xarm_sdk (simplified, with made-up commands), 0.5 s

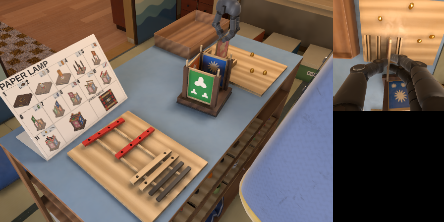R 835 -506 176, 0 0 -100, -97 -26 0, 0, tips 0 -10 176, 15 11 177, -15 10 178. Base. Camera 29 404 797, 60 -43 -68, -58 -81 0
arm.set_servo_cartesian([835.1, -505.9, 176.0, 179.9, 0.1, -75.1])
arm.set_gripper_position(0)
arm.move_thumb(0.0, -10.3, 175.7)
arm.move_index(15.2, 10.8, 177.1)
arm.move_middle(-15.2, 10.4, 177.8)
base.move(0.0, 0.0, 0.0)

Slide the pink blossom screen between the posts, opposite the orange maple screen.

arm.set_servo_cartesian([835.8, -506.0, 214.3, 179.9, 0.1, -75.1])
arm.move_thumb(0.0, 18.3, 158.6)
arm.move_index(15.2, -10.6, 166.1)
arm.move_middle(-15.2, -13.1, 165.3)
